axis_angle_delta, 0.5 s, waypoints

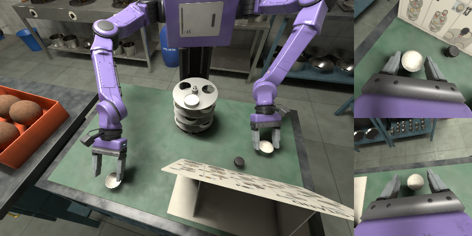R 788 -336 91, 70 -13 -71, -18 -98 0, 72. L 661 226 43, 71 6 -70, 8 -100 0, 64. Camera 979 -84 613, -63 -4 -78, -1 100 -5

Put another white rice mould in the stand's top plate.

right position: 0.0 0.0 0.0; rotation: 0.80 -0.15 -0.59 0.2
left position: -0.6 -0.6 2.2; rotation: 0.03 0.04 -1.00 0.8; gripper: 4.5
